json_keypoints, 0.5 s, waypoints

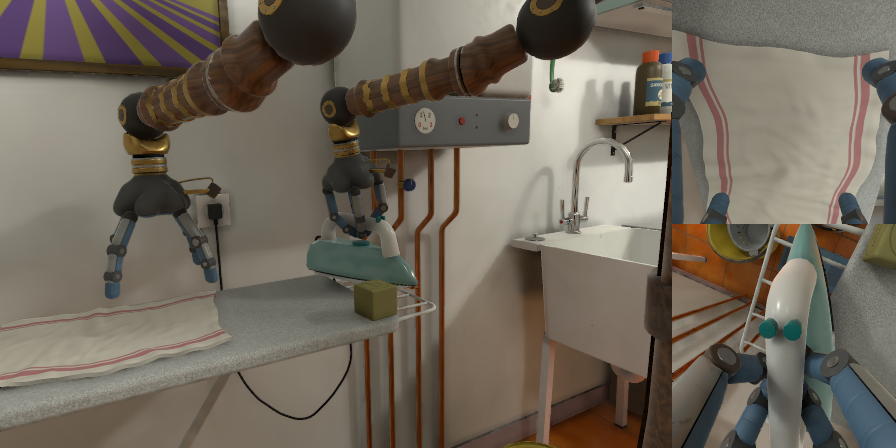R 601 110 1014, 8 -19 -98, 43 89 -14, 3, tips 0 -14 175, 11 -1 176, 1 8 174, -6 -2 173. L 599 543 987, 0 0 -100, -72 -70 0, 195, tips 0 110 179, 110 0 179, 0 -110 179, -110 0 179. Camera -236 591 1181, 88 -44 -15, -45 -89 -4
{"right": {"points": [591.5, 133.4, 1131.2, 595.8, 100.1, 1015.4, 605.5, 120.6, 1012.2], "thumb": [0.0, -14.0, 175.0], "index": [10.9, -0.8, 175.7], "middle": [1.4, 8.4, 173.7], "ring": [-6.4, -2.3, 173.0]}, "left": {"points": [599.6, 543.2, 1106.6, 521.9, 468.0, 986.9, 676.8, 617.7, 986.2], "thumb": [0.0, 109.7, 178.8], "index": [109.8, 0.0, 178.8], "middle": [0.0, -109.8, 178.8], "ring": [-109.8, 0.0, 178.8]}}

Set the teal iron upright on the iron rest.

{"right": {"points": [604.2, 93.5, 1128.4, 597.4, 61.6, 1012.5, 611.4, 75.5, 1009.6], "thumb": [0.0, 4.2, 163.6], "index": [-19.4, -0.4, 154.2], "middle": [1.4, -29.6, 136.7], "ring": [22.3, 0.7, 147.9]}, "left": {"points": [599.6, 542.8, 1106.5, 522.5, 467.0, 986.9, 676.3, 617.8, 986.1]}}
